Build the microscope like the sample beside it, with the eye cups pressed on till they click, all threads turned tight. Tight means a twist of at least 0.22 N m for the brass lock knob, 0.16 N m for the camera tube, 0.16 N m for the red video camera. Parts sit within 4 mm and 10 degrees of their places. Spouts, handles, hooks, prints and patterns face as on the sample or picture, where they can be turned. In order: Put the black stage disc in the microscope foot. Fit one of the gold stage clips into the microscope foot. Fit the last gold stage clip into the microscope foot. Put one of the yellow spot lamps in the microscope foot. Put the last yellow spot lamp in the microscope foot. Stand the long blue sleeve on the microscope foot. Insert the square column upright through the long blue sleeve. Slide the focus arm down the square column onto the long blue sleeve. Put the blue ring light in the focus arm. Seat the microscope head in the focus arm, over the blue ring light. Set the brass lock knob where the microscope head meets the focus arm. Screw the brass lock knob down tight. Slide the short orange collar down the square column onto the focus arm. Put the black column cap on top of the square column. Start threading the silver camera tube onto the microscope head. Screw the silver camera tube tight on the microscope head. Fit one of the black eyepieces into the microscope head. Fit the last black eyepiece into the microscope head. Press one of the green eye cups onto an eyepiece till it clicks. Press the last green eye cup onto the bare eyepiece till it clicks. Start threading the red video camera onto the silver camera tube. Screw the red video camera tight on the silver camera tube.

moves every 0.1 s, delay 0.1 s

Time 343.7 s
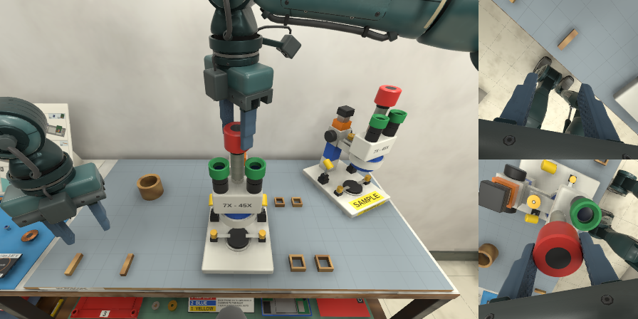C537 R501553326501600503540503408046e570507298 L432590302500600499586500551046e372537257 E498538

R500500501501555502500e500487492
R501500500501554502500
R501500500502554502500
R501500501502553502500
R500500501501554502500
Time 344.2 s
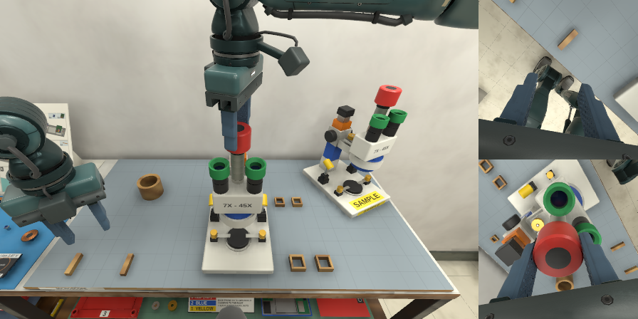C537 R501553326500600503445503416046e569501295 L432590302500600499586500551046e372537257 E498538

R500500501501554501500e495485490
R500500501501554501500
R501500500502553501500
R501500500502553501500
R501500500501549501500
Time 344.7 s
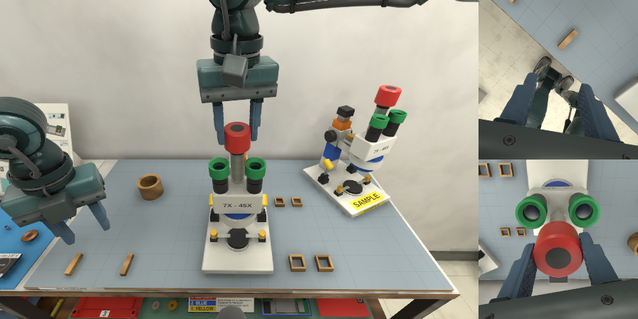C537 R501553326500600504400500499046e567494290 L432590302500600499586500551046e372537257 E498538

R500500501501539501500e493489491
R500500501501530501500
R500500501501526500500
R500500500501525500500
R501500500501524501500
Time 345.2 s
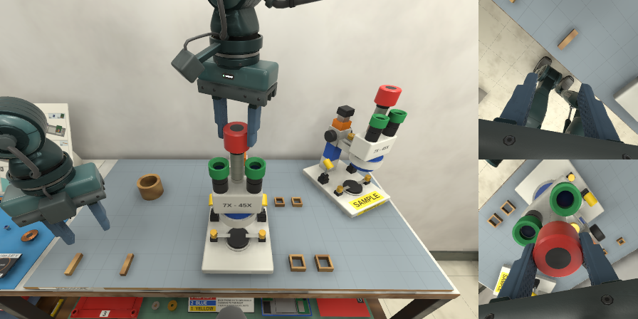C537 R501553326500600504416498555046e564490286 L432589302500600499586500551046e372537257 E498538

R501500500501523501500
R500500501501523500500
R500500501501521500500
R500500500500496500500
hold
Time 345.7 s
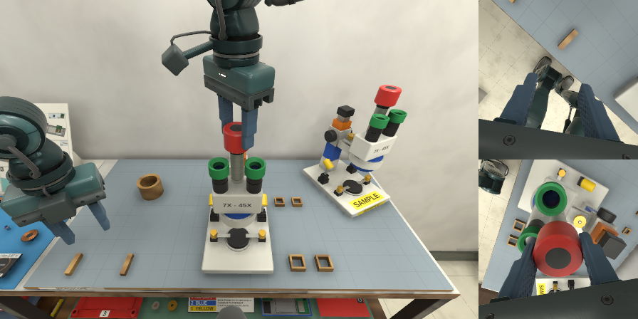C537 R501553326501600504435498576046e563488285 L432589302500600499586500551046e372537257 E498538

hold
hold
hold
R500500500500507501490
R500500500500514501500
R500500500500517501500
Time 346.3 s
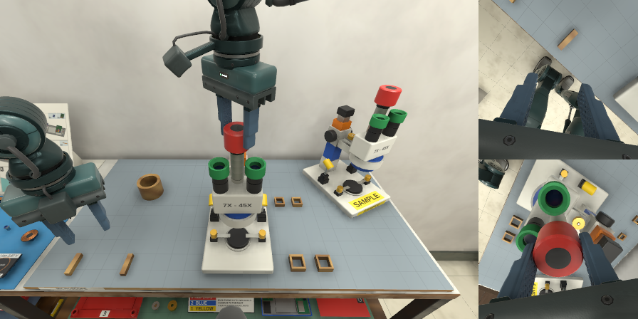C537 R501553326500600504435497576046e563488285 L432589302500600499586500551046e372537257 E498538

R500500500500516501500
R500500500500510501500
hold
hold
R500500500500501500510
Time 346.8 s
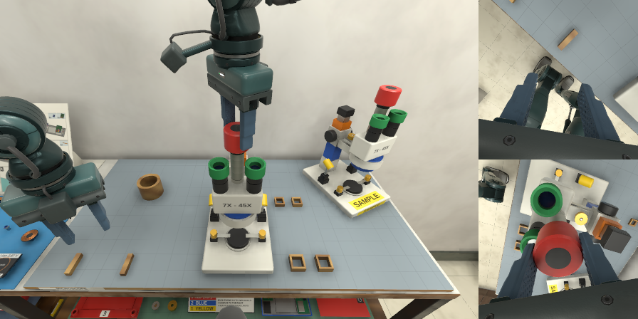C537 R501553326500600504449497586046e563487284 L432589302500600499586500551046e372537257 E498538

hold
hold
hold
hold
hold
R500492500
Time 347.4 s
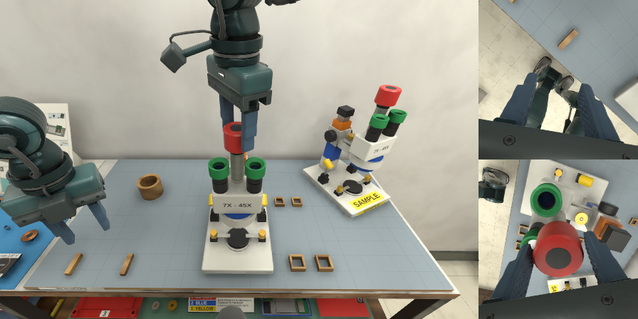C537 R501553326500600504450497586056e562487284 L432589302500600499586500551046e372537257 E498538

R500484499
R502475499
R506471499500500500504
R520473500
R536479500
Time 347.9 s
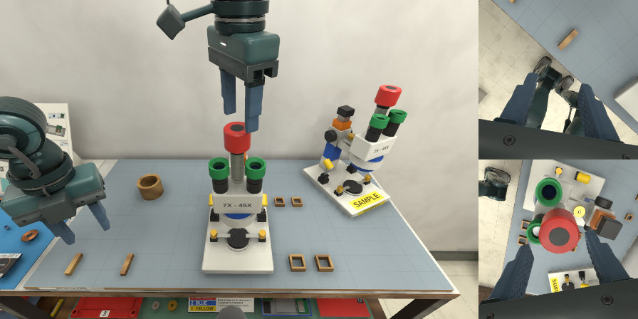C537 R505540325500600504450497586060e566484280 L432590302500600499586500551046e372537257 E498538

R546484501
R547487501e534498486
R541489501e529499487
R534491501e523501489
R525494501
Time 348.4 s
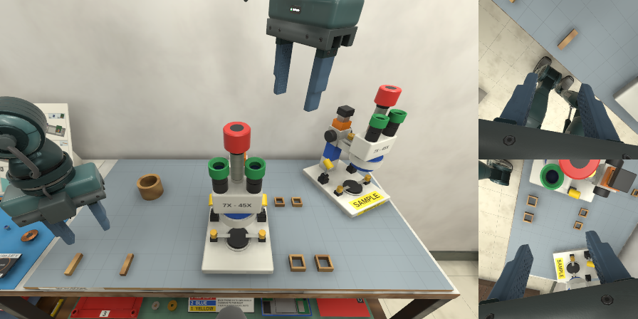C537 R527534326500600504449497586060e582484274 L432589302500600499586500551046e372537257 E498538

R516496500
R507498500
hold
R500500500
hold
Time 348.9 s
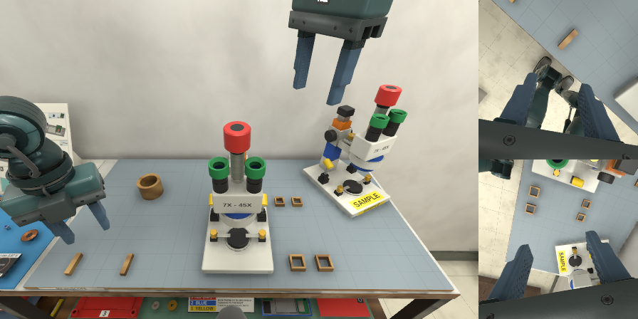C537 R531532326500600504449497586060e585484273 L432589302500600499586500551046e372537257 E498538

R500500500
hold
hold
hold
hold
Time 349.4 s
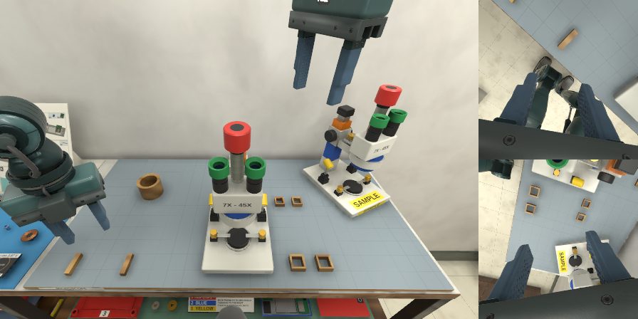C537 R531532326500600504449497586060e585484273 L432589302500600499586500551046e372537257 E498538

done
